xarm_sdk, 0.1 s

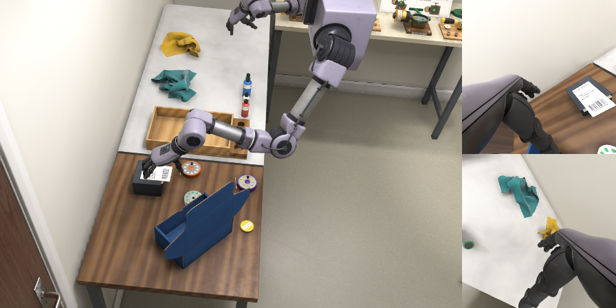R 304 -449 261, -39 -34 -85, 92 -16 -36, 96, tips 15 -12 123, 26 105 124, 5 106 125, -16 106 122, -40 102 103. L 593 425 252, 0 0 -100, -100 0 0, 96, tips 15 12 123, 26 -105 124, 5 -106 125, -16 -106 122, -40 -102 103. Base. Camera 435 1552 1562, -4 -68 -73, -100 0 6
right.set_servo_cartesian([304.1, -449.4, 260.9, -157.3, 22.1, 89.0])
right.set_gripper_position(850)
right.move_thumb(15.0, -12.1, 123.1)
right.move_index(25.9, 105.4, 124.4)
right.move_middle(5.0, 106.3, 125.3)
right.move_ring(-16.1, 106.2, 121.7)
right.move_little(-39.7, 102.0, 103.2)
left.set_servo_cartesian([592.5, 424.9, 251.8, -179.9, -0.1, -89.9])
left.set_gripper_position(850)
left.move_thumb(15.0, 12.0, 123.1)
left.move_index(25.9, -105.4, 124.4)
left.move_middle(5.0, -106.2, 125.3)
left.move_ring(-16.1, -106.3, 121.7)
left.move_little(-39.7, -102.0, 103.2)
base.move(0.0, 0.0, 0.0)

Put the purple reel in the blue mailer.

right.set_servo_cartesian([303.6, -449.2, 260.7, -157.4, 22.0, 89.0])
left.set_servo_cartesian([592.0, 424.8, 251.4, -180.0, 0.0, -89.9])
base.move(5.0, -1.6, 0.5)
